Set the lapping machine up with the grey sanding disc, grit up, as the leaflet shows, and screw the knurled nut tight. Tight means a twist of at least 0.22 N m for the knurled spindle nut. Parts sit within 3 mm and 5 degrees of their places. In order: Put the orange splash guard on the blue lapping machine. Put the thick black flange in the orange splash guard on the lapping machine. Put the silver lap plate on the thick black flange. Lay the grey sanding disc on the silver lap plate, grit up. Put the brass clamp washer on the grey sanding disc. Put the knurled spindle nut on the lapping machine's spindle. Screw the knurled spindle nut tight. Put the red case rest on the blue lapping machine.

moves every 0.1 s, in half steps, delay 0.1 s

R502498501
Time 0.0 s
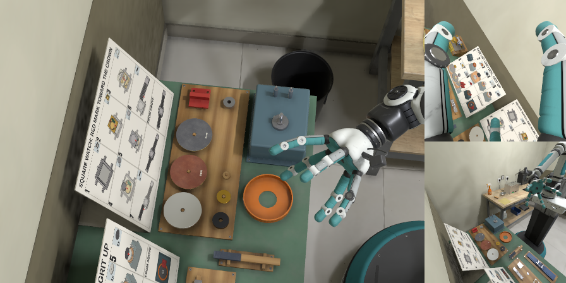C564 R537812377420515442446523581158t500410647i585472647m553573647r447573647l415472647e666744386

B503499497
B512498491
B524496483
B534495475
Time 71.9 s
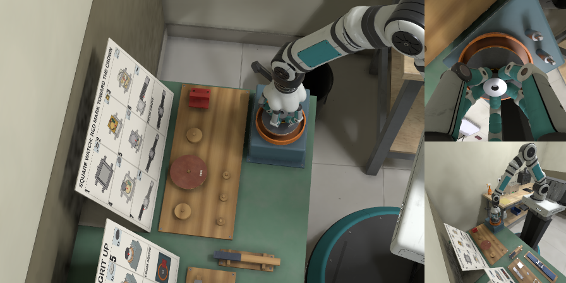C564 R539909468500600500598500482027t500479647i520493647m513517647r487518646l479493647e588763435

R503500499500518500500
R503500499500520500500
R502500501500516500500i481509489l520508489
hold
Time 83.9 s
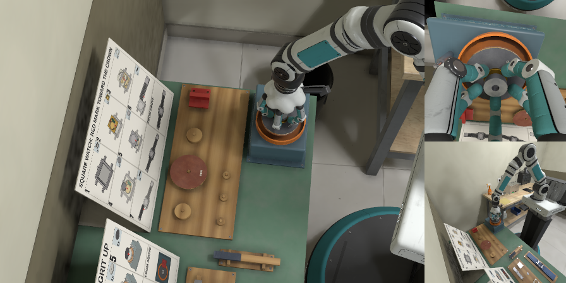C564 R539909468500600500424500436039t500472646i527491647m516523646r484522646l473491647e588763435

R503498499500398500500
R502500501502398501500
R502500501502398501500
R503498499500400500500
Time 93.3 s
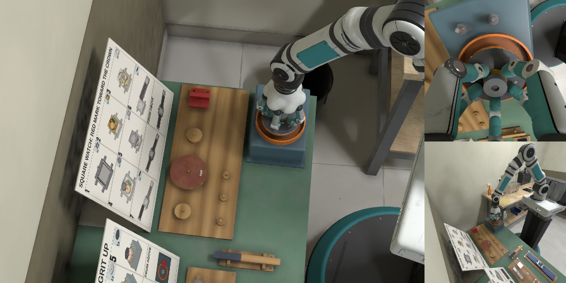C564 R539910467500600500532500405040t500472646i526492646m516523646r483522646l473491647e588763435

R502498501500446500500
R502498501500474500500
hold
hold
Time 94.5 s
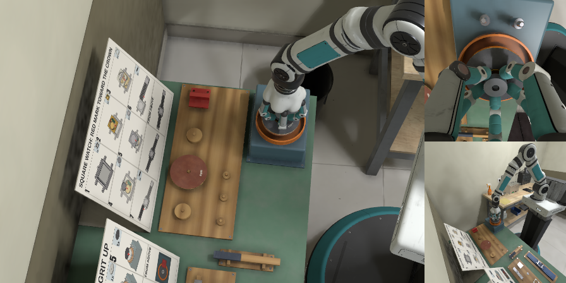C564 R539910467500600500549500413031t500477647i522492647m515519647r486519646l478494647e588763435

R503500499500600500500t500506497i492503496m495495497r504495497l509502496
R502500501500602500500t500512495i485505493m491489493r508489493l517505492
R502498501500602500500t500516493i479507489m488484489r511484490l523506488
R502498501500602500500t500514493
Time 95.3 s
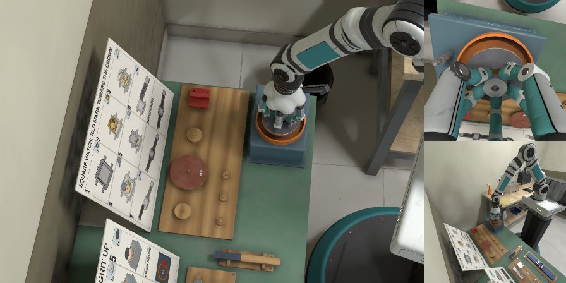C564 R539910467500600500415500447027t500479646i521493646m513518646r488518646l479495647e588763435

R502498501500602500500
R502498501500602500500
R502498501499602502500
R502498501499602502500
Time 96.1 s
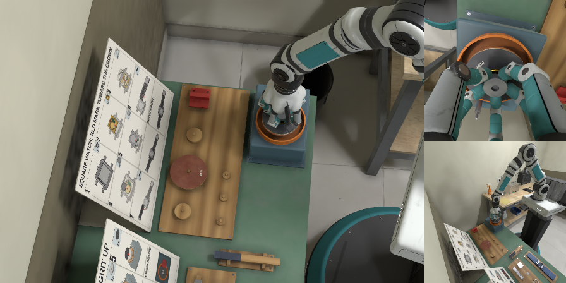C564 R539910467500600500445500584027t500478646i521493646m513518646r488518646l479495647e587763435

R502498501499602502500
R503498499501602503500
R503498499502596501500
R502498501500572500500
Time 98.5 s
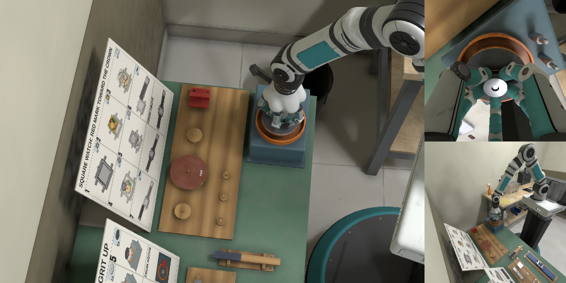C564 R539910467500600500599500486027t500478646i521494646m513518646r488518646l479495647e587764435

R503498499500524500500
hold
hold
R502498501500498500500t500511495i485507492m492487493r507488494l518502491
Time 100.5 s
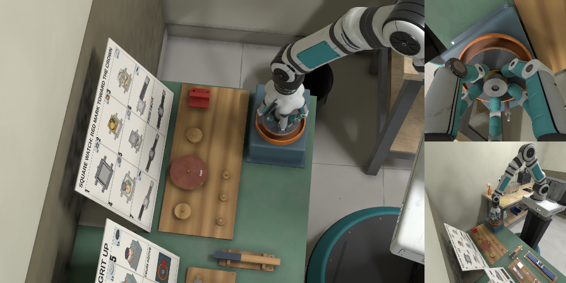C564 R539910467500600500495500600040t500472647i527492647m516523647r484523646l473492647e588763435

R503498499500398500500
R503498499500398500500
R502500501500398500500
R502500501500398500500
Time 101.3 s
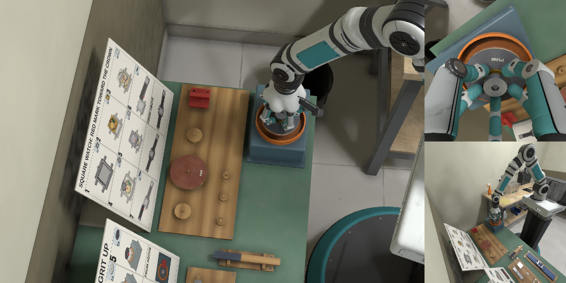C564 R539910467500600500401500485040t500472647i527492647m516523647r484523646l473492647e587763435

R502498501500398500500
R502498501500398500500
R502498501500398500500
R503498499499400502500
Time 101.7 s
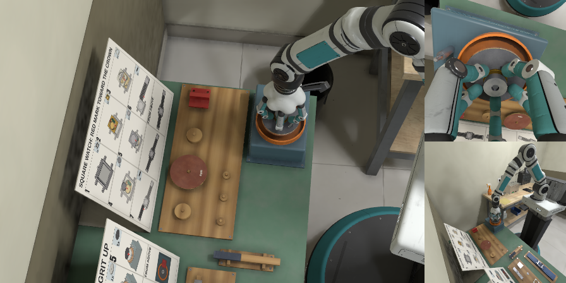C564 R539910467500600500433500426040t500472647i527492647m516523647r484523646l473492647e587763435

R503498499499414502500
R502498501502434501500
R502500501502462501500
R503500499500488500500
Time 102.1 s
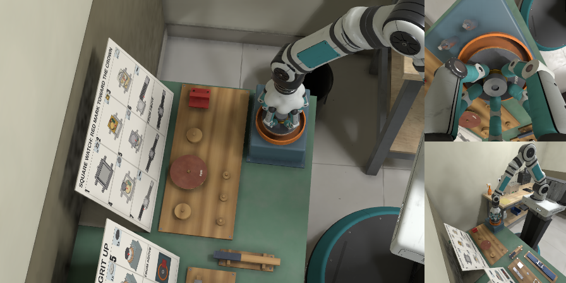C564 R539910468500600500495500400040t500472647i527492647m516523647r484523646l473492647e588763435

hold
hold
R502498501500502500500t500501500i498500500m499499500l502500500
R502498501500504500500t500505500i495501500m497496500r502497501l505501500
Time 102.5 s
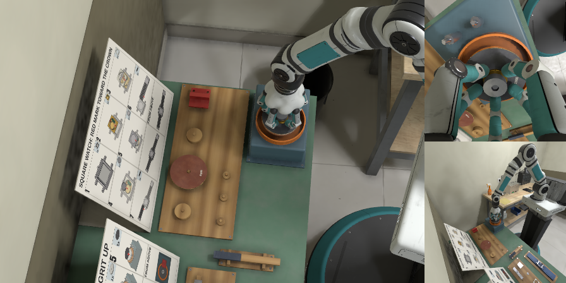C564 R539910467500600500497500400040t500472647i527492647m516523647r484523646l473492647e587763435

R503498499500506500500i495501500
R503498499500508500500t500505500i495502500m497496500r502496500l505502500
R502498501500526500500t500501500i494502500m497495500r503495500l505502500
R502498501500550500500i499501500m500499500r503495500l501500500
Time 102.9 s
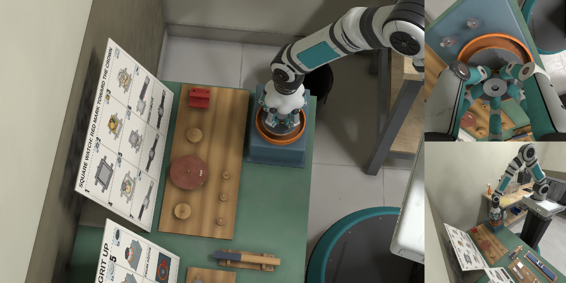C564 R539910467500600500490500400032t500476647i522493647m514519647r486520647l478493647e588763435

R503500499500576500500t500502499i497501499m498498499r501499499l502500499
R503500499500594500500t500508497i491504495m493492495r505493495l510502495
R502500501500602500500t500513494i483506490m489486491r509488491l517505491
R502498501500604500500t500515492i479508488m486483488r512483489l522506488
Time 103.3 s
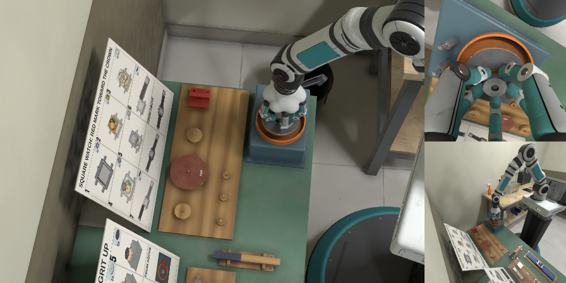C564 R539910467500600500435500424029t500478647i521493647m514518647r487518646l478494647e587763435

R502498501499604502500
R502498501499604502500l521504489
R502498501500604500500i481507489
R502498501500604500500
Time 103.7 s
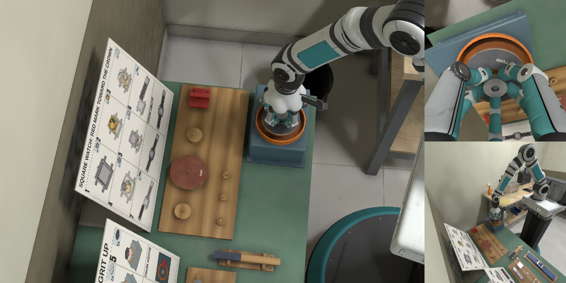C564 R539910467500600500400500494028t500479646i520493647m514517647r487518646l479494646e588764435

R502498501500604500500
R502498501500604500500
R502498501500604500500
R502498501500604500500
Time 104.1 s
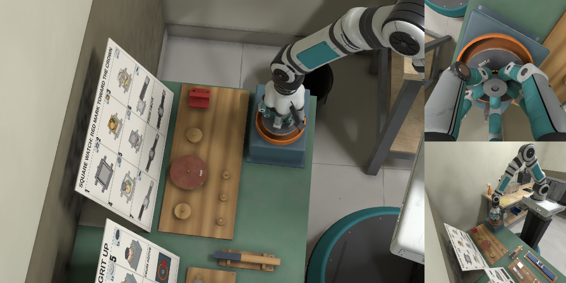C564 R539910467500600500426500567028t500478646i520493647m514517647r487518646l479494646e587764435

R502498501500604500500m485485489r511484490
R502498501500602500500
R504498502500584500500
R504498502500562500500
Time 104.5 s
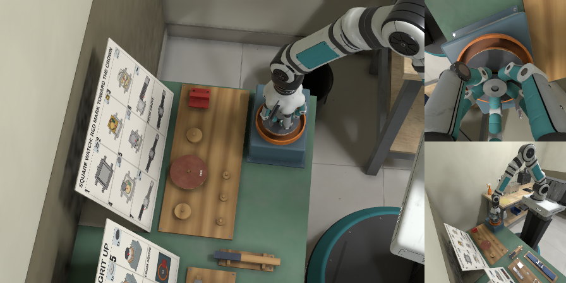C564 R539910467500600500494500600028t500478646i520493647m513517647r487518646l479494647e587764435

R504498500499534502500
R504498500499512502500
R503498499500502500500t500509496i487506493m489490493r508489494l516501493
Rt500511495i485506491m488488491r509488492l518502491
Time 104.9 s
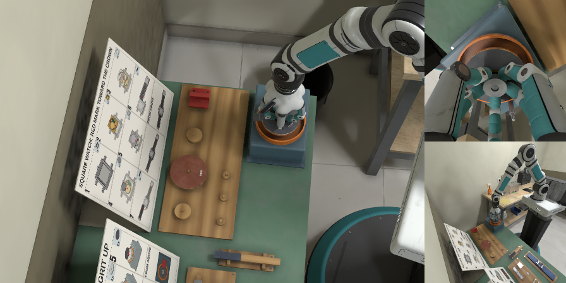C564 R539910467500600500516500599028t500478646i520493647m513517647r487518646l479494647e587764435

Rt500512494i483507490m487487490r510486491l520503490
R504498500500504500500t500516492i478508487m484483487r513482488l524505486
R504498500500524500500t500517491i476509485m483481485r514480486l526505484
R504498500500544500500l526506484
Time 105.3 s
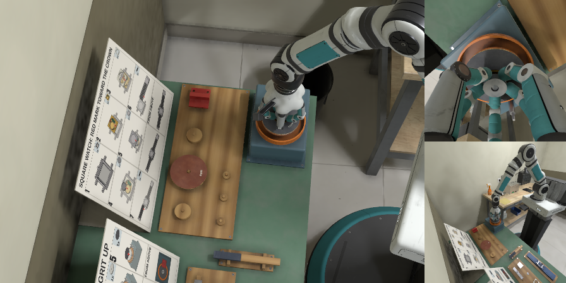C564 R539910467500600500524500597027t500478646i520493646m513517646r487518646l479494647e587764435

R504498500500554500500
R503496499500556500500m482481485r515480486
R503496499500558500500
R504498500500558500500
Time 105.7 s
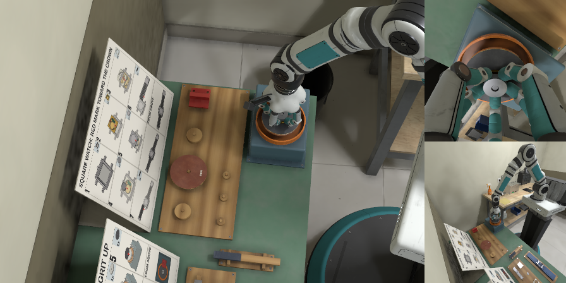C564 R539910467500600500557500582027t500479646i520493646m513517646r487518646l479494647e587764435

R504496500500556500500
R503496499500556500500l527504484
R503498499500558500500
R503496499500558500500
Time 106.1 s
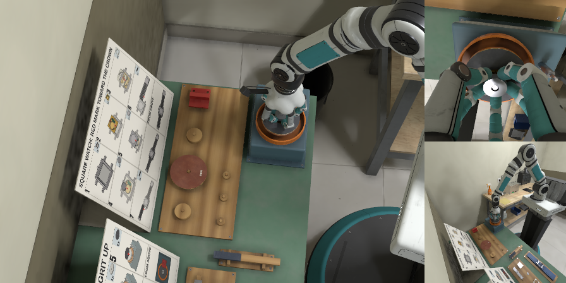C564 R539910467500600500586500551027t500479646i520492646m514516646r488518646l479495646e587764435

R503496499500556500500i476511485m480483485r512479486l527502484
R502496501500552500500
R502496501500534500500t500517490i477514484m478483484r510478486l527500484
hold
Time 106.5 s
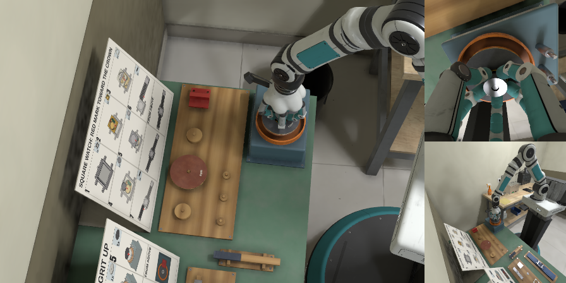C564 R539910467500600500599500515027t500478646i519490647m515516646r490519646l479496646e587764435

Ri477516484m478484484r508477486l528498484
hold
R502498501500500500500i478517484l528497484
hold
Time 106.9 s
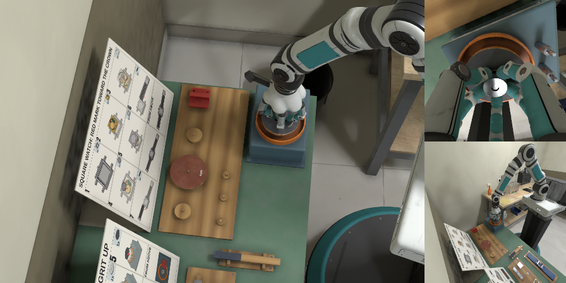C564 R539910467500600500599500513027t500479646i519490647m513517646r490519646l479496646e587764435

Rt500517491i478517484r507476486l528496484
hold
hold
Ri478516484m483482486r509478486l528498484
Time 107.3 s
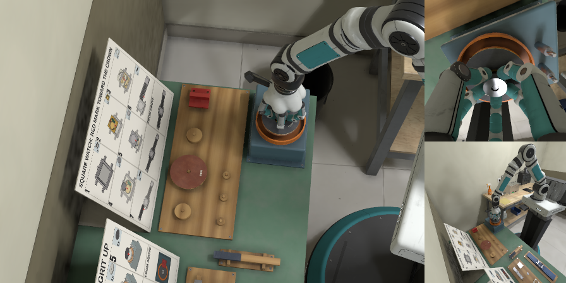C564 R539910467500600500599500514027t500478646i520491647m512518646r489518646l479495646e587764435

Rt500508496i489507494m491491494r504489495l513500494
Rt500499500i499500500m500499500r501500500l501500500
Ri501500500m500501500r499500500l499500500
Rm500501500r499500500l500499500
Rt500500499i501501499r499500499l500499499
R503500499t500499499i501501499m500501499r499500499l500498499
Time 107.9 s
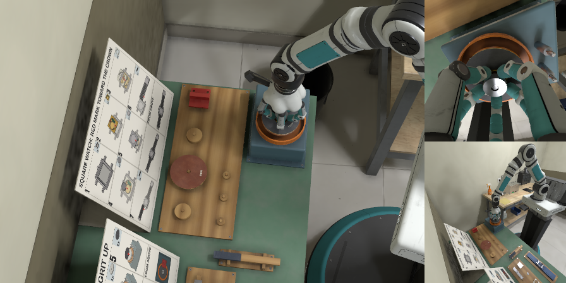C564 R539910468500600500599500513031t500476646i521490647m514519647r488520646l476495647e587764435

Rt500495499i506499499m503504499r496503499l496497499
Rt500494500i508500500m504505499r495504500l495496500
Rt500496501i506500500m503504500r496503501
Ri503501501l498498501
Ri500501500l500499500
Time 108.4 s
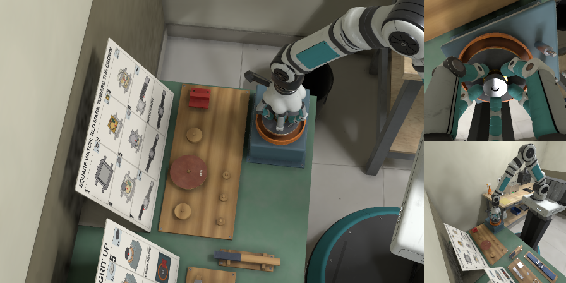C564 R539910467500600500599500513041t500471646i528490646m517523646r484523646l472492646e587764435

hold
hold
R499476502500496500500t500498500i502500500m501502501r499501500l498499500
R490456506500492500500t500494500i505498500m503505500r497504500l495498500
R462462521500484500500t500491500i508497500m505507500r495507500l492497500
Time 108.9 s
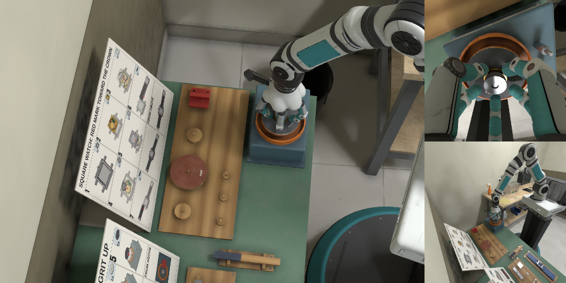C564 R538907468500600500599500515044t500470647i529491646m518524647r483524647l471491647e588763435

R434480536500476500500t500489500i510496500m507509500r493509500l490497500
R419500544500472500500t500489500i511496500m507509500r493510500l489496500
R416516545500474500500t500490500i510497500m506508500r493509500l490497500
R419526544499474502500i507498500l493498500
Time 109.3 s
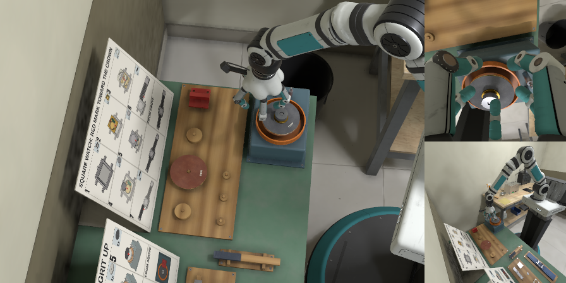C564 R524904476501600500595500532069t500457647i540487647m525534646r475534647l460487647e584767436

R422530543499474502500
R422534543502476501500r499501500
R423538541502476501500m501501500
R425540541501474503500
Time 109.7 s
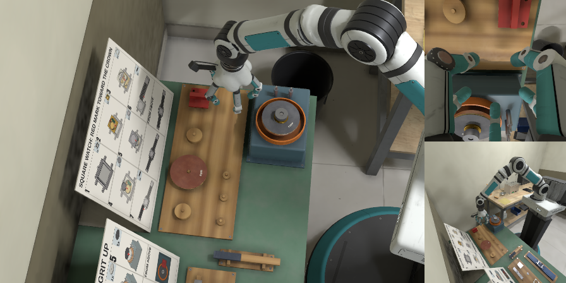C564 R505912486501600500587499550078t500452647i545485647m527538646r472538647l455486647e572782443

R425542541501474503500
R432546537501474503500
R443548532501476503500
R465544520501484503500
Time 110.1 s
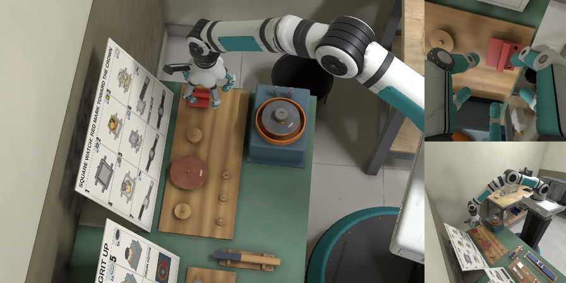C564 R489922494501600499575500566079t500452647i545485647m528538646r472538647l455486647e563802448

R485534508501490503500
R496516503
R502502501
hold
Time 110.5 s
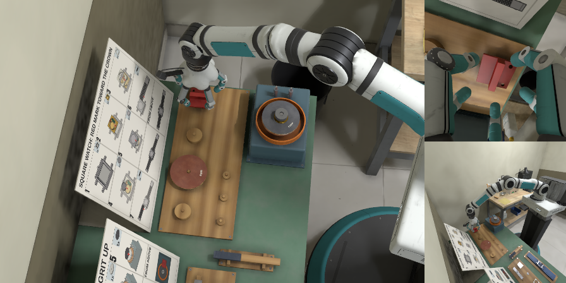C564 R485928496500600500570500571079t500452647i545485647m528538646r472538647l455486647e560813450

R503498499500500500500
hold
R503500499
R501510498
R500522496500498500500
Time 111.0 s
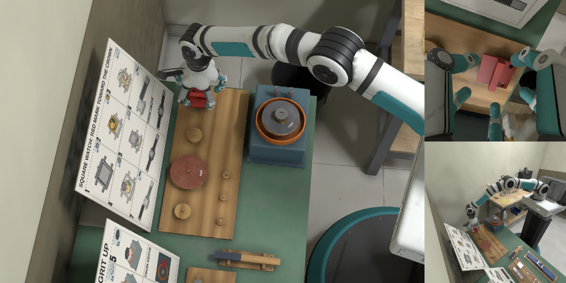C564 R485929496500600500570500571079t500452647i545485647m528538646r472538647l455486647e560813450

R500526496
R501524498
R503522499
R503518499
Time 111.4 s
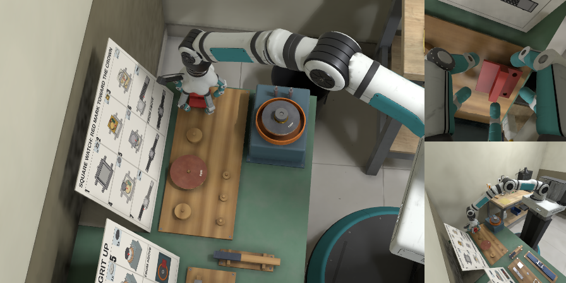C564 R485935495500600500569500572079t500452647i545485647m528538646r472538647l455486647e559818450

R503512499
hold
hold
hold
hold
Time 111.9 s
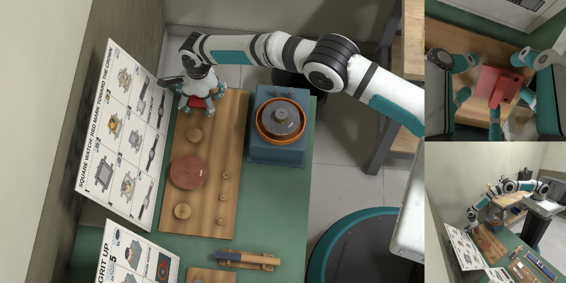C564 R485937495500600500570500572079t500452647i545485647m528538646r472538647l455486647e559820450

Rt500502500i499501500m499499500r501498500l502500500
Rt500505500i495502500m497496500r503496500l505501500
Rt500505500r503496500
Rt500505500i495501500m497496500r503496500l505502500
Rt500505500i495501500m497496500r503496500l505502500
Rt500505500i495501500m497496500r503496500l505502500
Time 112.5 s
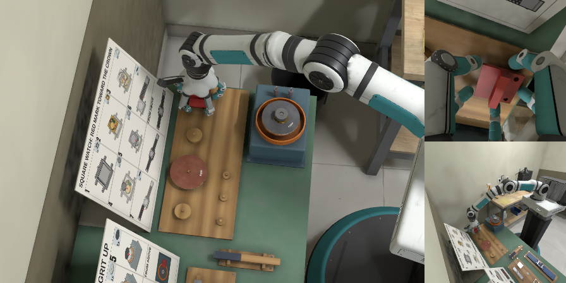C564 R485937495500600500570500572068t500458647i540487647m525534646r475534647l460487647e559820450

Rt500505500i496502500m497496500r503496500l505502500
Rt500500499i496502500m500501500r503496500l499500500
Ri496502500r503496500l499500500
Rt500499500i495501500r504496500
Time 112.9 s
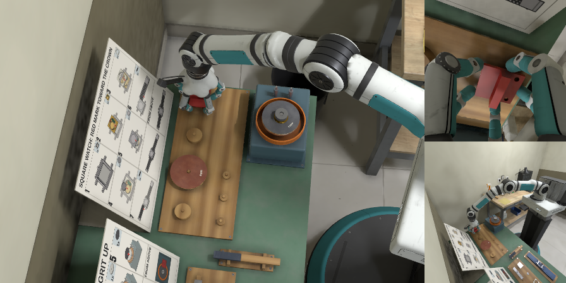C564 R485937495500600500570500572063t500460647i535489647m525534647r478530647l462487647e559820450

Rt500503500i497501499m497496499r502497499l505502499
Rt500508498i492503497m494491497r506492496l511504497
Rt500512496i486505494m490486495r510487493l516506494
Rt500511496i485505493m490486494r510487493l516506494
Ri485505494l514506495
hold
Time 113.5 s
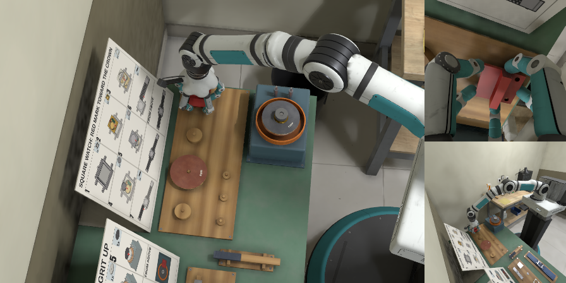C564 R485937495500600500570500572059t500463646i533489646m524533646r479528646l466488646e559820450

Rl512507495
R502496501i485506494m490486495
R502486501
R504472500
R513458496r511489494
R528446494
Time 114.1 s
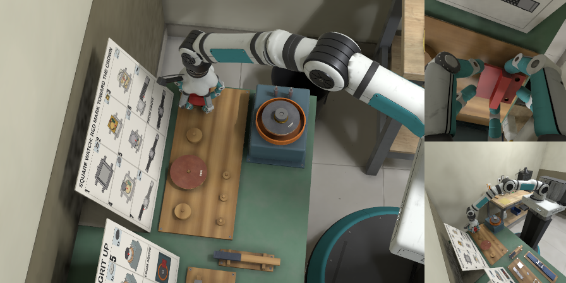C564 R485934495500600500570500572059t500463646i533489646m524533646r479528646l466488646e560815450

R551436488
R573432484
R585434478
R591438477501500498500
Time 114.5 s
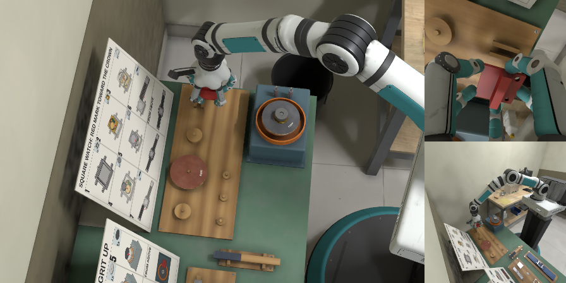C564 R495922493499600500570500572059t500463646i534489646m524533646r480528646l466488646e565798448

R592442477
R594444478
R597450478l511508496
R599458477
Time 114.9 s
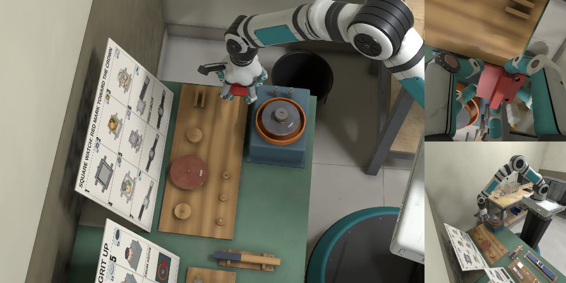C564 R515909488500600501570500572059t500463646i534489646m524533646r480528646l466488646e577777444

R599476477
R592494477
R565512484
R535522493
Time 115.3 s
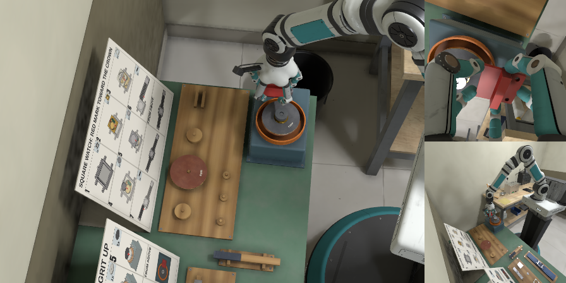C564 R537904483500600501570500572059t500463646i533489646m524533646r480528646l465489646e589764440

R515518497i485507494m489486494l512507496
hold
hold
hold
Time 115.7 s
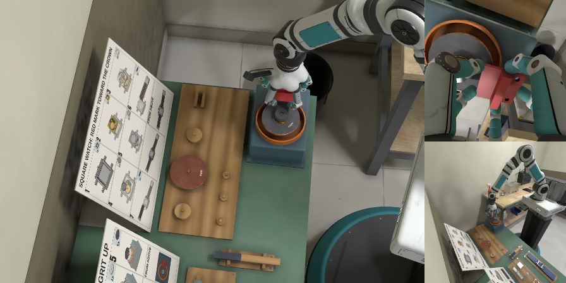C564 R541907482500600500570500572059t500463646i534489646m524533646r480528646l465489646e590765441

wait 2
R503500499
R503502499
R501506498
R501508498
